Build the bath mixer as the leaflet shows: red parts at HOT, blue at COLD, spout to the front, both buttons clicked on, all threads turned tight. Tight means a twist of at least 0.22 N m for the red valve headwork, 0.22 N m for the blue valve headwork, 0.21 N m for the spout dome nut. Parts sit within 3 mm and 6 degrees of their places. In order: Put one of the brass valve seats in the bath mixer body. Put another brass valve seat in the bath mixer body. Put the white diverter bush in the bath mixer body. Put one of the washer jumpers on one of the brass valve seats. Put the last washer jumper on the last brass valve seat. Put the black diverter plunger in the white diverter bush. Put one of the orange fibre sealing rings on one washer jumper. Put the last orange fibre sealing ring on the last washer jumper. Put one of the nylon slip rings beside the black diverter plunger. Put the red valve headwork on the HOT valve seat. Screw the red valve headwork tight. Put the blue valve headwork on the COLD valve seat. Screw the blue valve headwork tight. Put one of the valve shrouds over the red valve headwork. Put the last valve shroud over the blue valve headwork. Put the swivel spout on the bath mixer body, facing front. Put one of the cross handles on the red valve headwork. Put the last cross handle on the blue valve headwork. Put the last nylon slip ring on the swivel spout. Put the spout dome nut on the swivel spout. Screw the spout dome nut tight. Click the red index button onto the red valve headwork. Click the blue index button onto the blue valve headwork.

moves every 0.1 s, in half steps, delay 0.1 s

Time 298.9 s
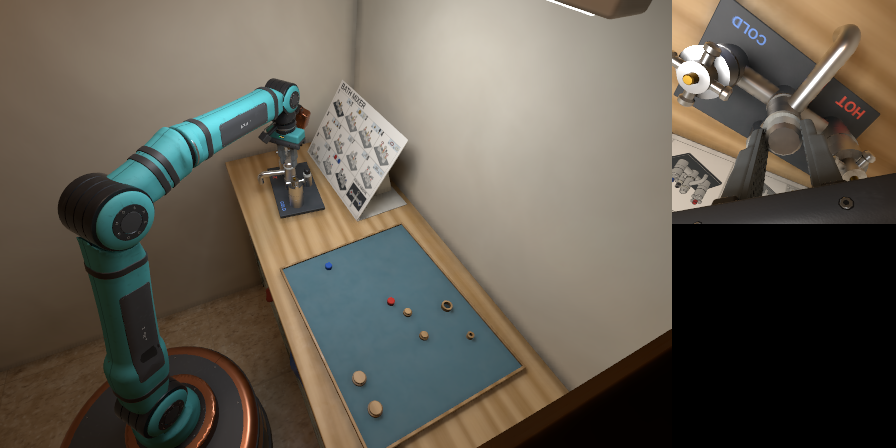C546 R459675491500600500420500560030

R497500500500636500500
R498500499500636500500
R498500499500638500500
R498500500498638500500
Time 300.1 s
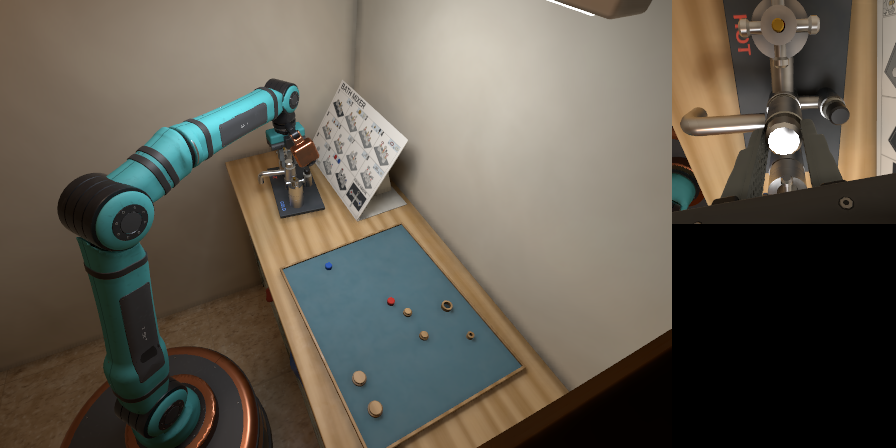C546 R459675491500600500592500538031

R498500499500544500500
R498500499500530500500
hold
hold
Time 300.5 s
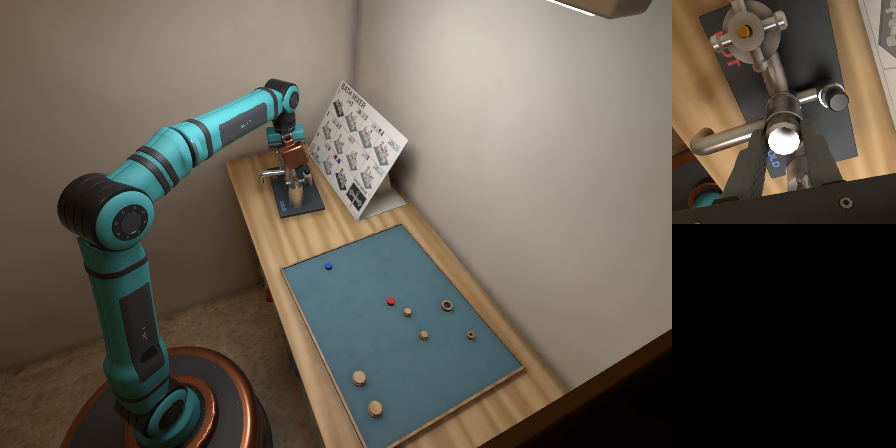C546 R459675491500600500598500517031

hold
R498500500500502500510
hold
hold
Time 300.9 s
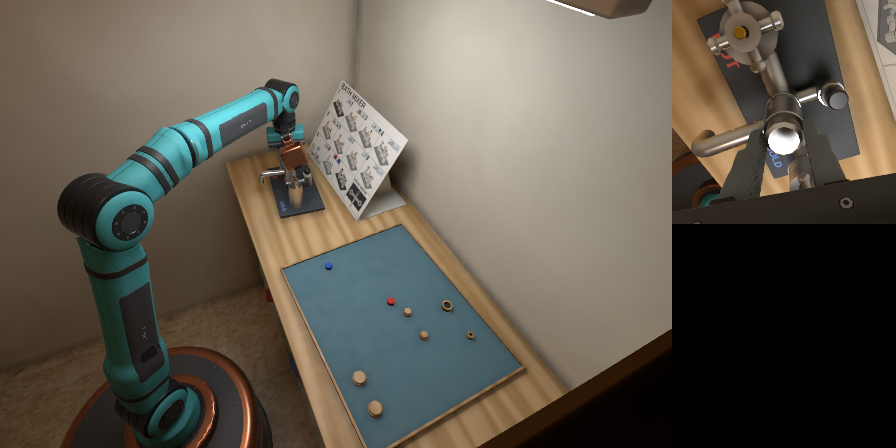C546 R459675491500600500599500517041

hold
hold
R498490502500498500500
R498478500500496500500
R509466485500490500500
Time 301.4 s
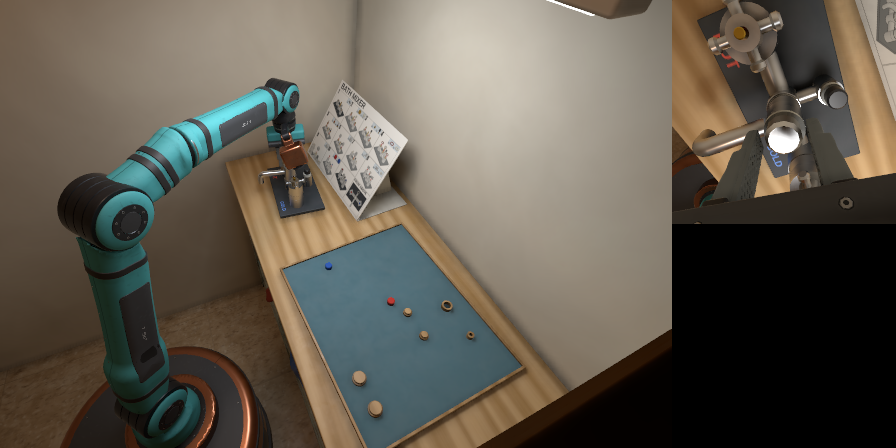C546 R459674491500600500599500517041

R523464463500484500500
R543472433500480500500
R556488410500478500495
R565502395500478500500
